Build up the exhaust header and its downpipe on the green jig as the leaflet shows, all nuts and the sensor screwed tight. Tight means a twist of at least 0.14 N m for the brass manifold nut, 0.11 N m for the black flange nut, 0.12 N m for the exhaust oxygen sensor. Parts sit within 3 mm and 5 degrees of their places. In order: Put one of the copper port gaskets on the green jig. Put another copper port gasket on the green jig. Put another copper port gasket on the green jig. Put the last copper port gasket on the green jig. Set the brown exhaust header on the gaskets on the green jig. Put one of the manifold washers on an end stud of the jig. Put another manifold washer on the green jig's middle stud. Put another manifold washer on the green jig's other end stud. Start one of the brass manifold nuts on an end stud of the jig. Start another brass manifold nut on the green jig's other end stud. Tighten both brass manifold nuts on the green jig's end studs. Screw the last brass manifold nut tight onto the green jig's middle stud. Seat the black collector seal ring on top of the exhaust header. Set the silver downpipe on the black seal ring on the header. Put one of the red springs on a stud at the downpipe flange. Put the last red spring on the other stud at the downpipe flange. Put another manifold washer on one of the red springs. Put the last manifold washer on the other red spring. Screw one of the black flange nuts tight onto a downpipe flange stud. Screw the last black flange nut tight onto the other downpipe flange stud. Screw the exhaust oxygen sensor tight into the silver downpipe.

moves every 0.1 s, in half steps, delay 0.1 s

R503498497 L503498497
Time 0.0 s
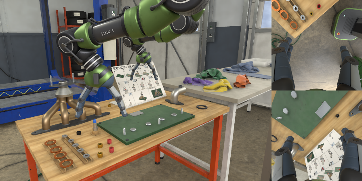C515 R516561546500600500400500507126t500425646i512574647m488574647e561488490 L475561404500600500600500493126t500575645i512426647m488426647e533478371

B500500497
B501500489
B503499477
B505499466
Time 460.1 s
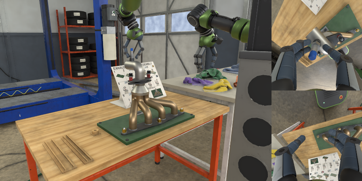C515 R589537495500600500412500453062t500460645i512539646m488539647e623499418 L500528537486599502598514483032t500525645i512477647m488476647e505455455

Lt500495500i500505500
Lt500495500i500505500m500506500
L499498494500500500500t500495500i500505500m500506500
Lt500495500i500505500m500506500
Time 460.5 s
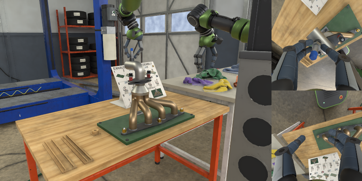C515 R589537495500600500412500453062t500460645i512539646m488539647e623499418 L499527537486599503597515483019t500519646i512483647m488483647e505455455

Lt500499499i500501499m500502499
Lt500488495i500509496m500510496
Lt500477488i500518492m500518491
L500498497502506501500t500470483i500524489m500524488
L500496497503532505500
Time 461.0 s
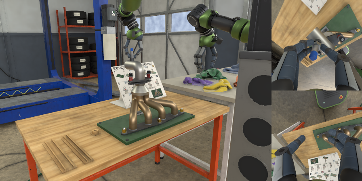C515 R589537495500600500412500453062t500460645i512539646m488539647e623499418 L499527537486599503597514483013t500516645i512485646m488486646e505455455

L499494494504564511500t500473485
L499494494507598513500
L498494493507624513500
L498494493508638509500
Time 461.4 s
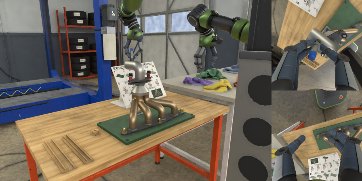C515 R589537495500600500412500453062t500460645i512539646m488539647e623499418 L499528537483598509589519459012t500515644i512486646m488486646e506454455

L495492493503646505500
L497492495503648502500
L495492496500650503500
L497492498502650501500
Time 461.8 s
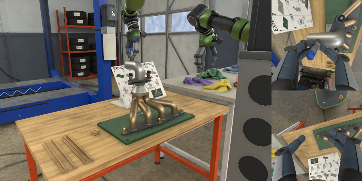C515 R590537495500600500412500453062t500460645i512539646m488539647e623499418 L499528537490597521546523414012t500514643i512485646m488486646e508452456

L497494498499652502500
L496494499496652505500
L496496499491652508500
L497496500489650514500
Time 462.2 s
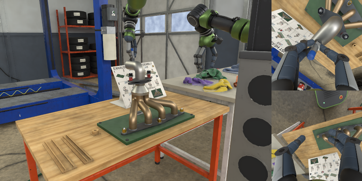C515 R589537495500600500412500453062t500460645i512539646m488539647e623499418 L499528537510597521462523410009t500513643i512486646m488487646e510452457

L497498500488648519500
L498498499492638519500
L498498499495622516500
L498498496499584512500
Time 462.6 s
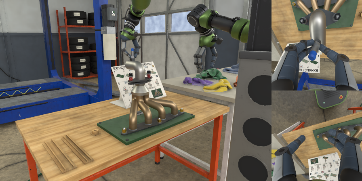C515 R589537495500600500412500453062t500460645i512539646m488539647e623499418 L499528538514599505408515463010t500513643i512485646m488487646e513454456

hold
L501502493500522503500i500528487m500517492
Li500530485m500505498
L502502491i500531485m500501500
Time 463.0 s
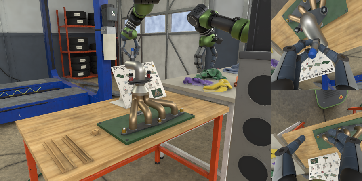C515 R589537495500600500412500453062t500460645i512539646m488539647e623499418 L498527538510600500401510497005t500512642i512481647m488498641e515460452

hold
hold
hold
Lt500481490i500525489m500501500
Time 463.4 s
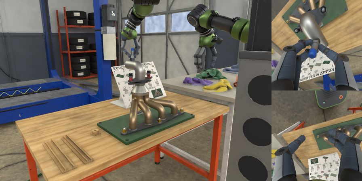C515 R589537495500600500412500453062t500460645i512539646m488539647e623499418 L498527538510600500400510500005t500512642i512481647m488498642e515461452

Lt500493497i500509497m500501500
L502502491t500501500i500499500m500499500
L502498491t500502500i500498500m500498500
L502478491t500503500i500497500m500496500
L502452491t500504500i500497500m500495501
L499420489t500515501i500489499m500476503
L492400484t500519502i500489499m500468504
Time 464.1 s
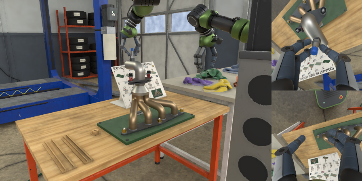C515 R589537495500600500412499453062t500460645i512539646m488539647e623499418 L498523538510600500400510500014t500517643i512477647m488494642e515462451

L465402467t500514502m500468502
L435418447i500496500m500486502
L404446422t500502501i500499500m500498501
L388468410
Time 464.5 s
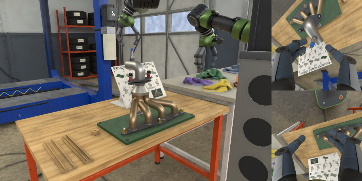C515 R590537495500600500412499453062t500460645i512539646m488539647e623499418 L493509533510600500400510500051t500533645i512467647m488464646e513465449

L394488412t500501500
L413500427
L444504451
hold
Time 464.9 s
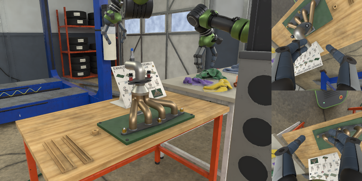C515 R589537495500600500412500453062t500460645i512539646m488539647e623499418 L477507521510599500401510499050t500534645i512467647m488467646e506474440

hold
hold
hold
hold
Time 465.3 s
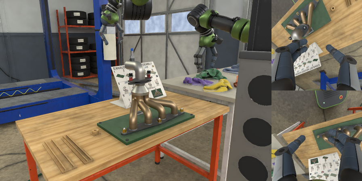C515 R589537495500600500412499453062t500460645i512539646m488539647e623499418 L475508519510600500400510499050t500534645i512467647m488467646e505476438

hold
hold
hold
hold
hold
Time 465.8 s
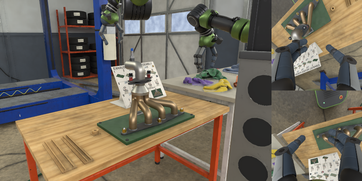C515 R589537495500600500412500453062t500460645i512539646m488539647e623499418 L475508519510600500400510499050t500534645i512467647m488467646e505476438

hold
hold
hold
hold
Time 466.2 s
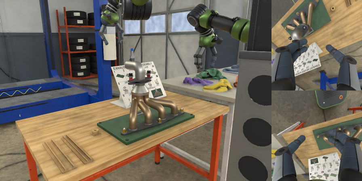C515 R589537495500600500412500453062t500460645i512539646m488539647e623499418 L475508519510600500400510499050t500534645i512467647m488467646e505476438

hold
hold
hold
hold
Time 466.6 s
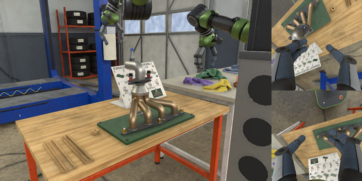C515 R589537495500600500412500453062t500460645i512539646m488539647e623499418 L475508519510600500400510499050t500534645i512467647m488467646e505476438

done
